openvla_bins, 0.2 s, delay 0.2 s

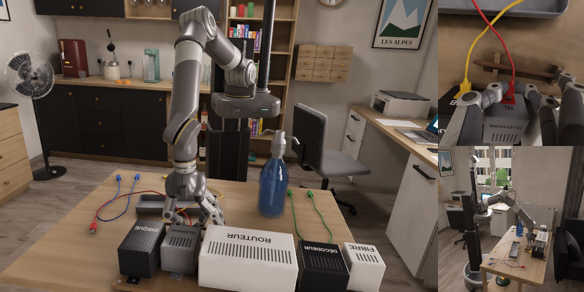R -86 228 785, 2 95 31, 100 -3 1, 9, tips 0 -16 174, 30 94 176, 0 16 177, -30 94 176. Base. Camera 1354, 4 -93 -36

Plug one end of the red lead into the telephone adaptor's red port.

127 129 126 128 128 128 0 128 128 128 128 128 128 128 128 128 128 128 128 128 128 128
